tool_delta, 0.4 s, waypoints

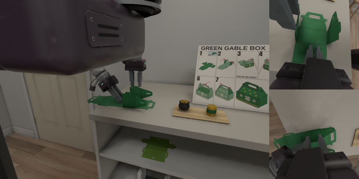R 3 206 740, 1 100 3, 94 0 -33, 29. L -74 270 699, 60 76 -23, -35 -1 -94, 14. Base. Camera 290, -1 30 95, 100 2 0

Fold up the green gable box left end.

R493500500500500500494 L500500500500500500501 B500500500
